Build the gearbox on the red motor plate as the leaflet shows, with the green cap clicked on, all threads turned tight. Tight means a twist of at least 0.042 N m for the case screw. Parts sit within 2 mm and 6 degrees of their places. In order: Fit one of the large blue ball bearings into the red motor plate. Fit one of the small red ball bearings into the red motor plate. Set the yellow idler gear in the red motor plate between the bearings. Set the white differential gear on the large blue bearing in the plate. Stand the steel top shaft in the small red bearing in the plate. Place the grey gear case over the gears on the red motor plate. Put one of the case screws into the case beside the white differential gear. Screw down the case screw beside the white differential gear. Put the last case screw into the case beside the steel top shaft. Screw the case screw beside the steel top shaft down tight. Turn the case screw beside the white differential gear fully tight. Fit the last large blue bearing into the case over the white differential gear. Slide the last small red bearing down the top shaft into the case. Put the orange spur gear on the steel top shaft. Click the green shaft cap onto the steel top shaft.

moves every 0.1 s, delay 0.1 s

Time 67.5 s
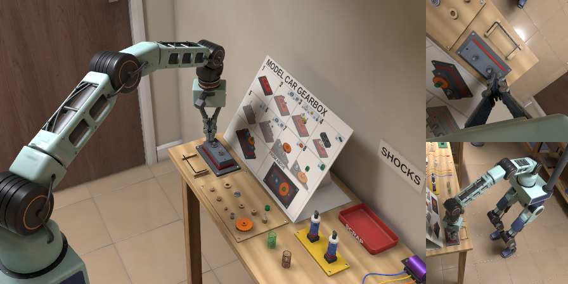C539 R490764588500600499407501538000e438667524

R500506500500560500500
R500506500499560500500
R500506499499560500500
R500506499500560500500
R500506499500559500500
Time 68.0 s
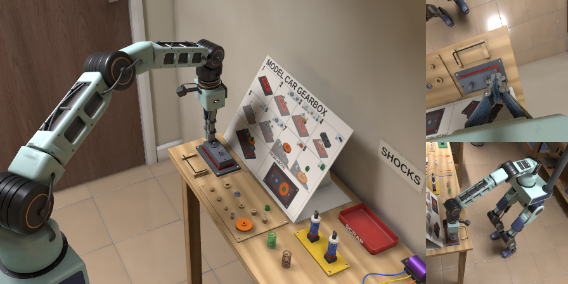C539 R490764588500600500480500598000e434668526

R500506499499560500500
R500506499499560500500e491509508
R500506499500559500500e491508508
R500506499500560500500
R500506499499560500500
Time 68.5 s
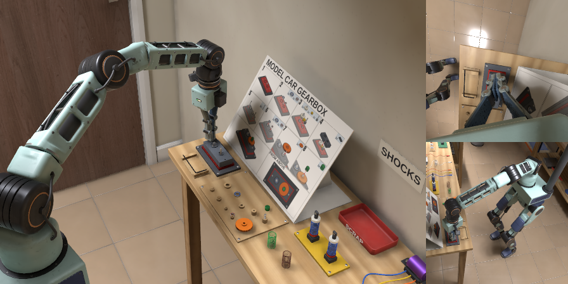C539 R490764588501600500585500553000e430671529

R500506499499559500500
R500506499499559500500
R500506499500559500500
R500506499500555500500
R500506499499535501500
